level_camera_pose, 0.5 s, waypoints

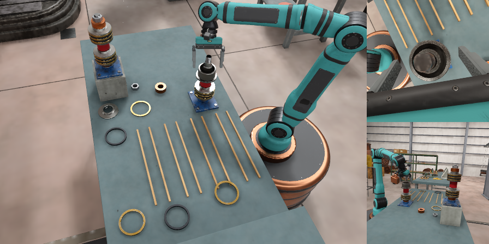R 143 874 1017, 2 87 -50, -100 0 -4, 110. Camera 1111, 3 79 62, 100 -4 0
R536718504502587450400500496110

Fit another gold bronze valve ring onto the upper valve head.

R529707495502587450400500495110
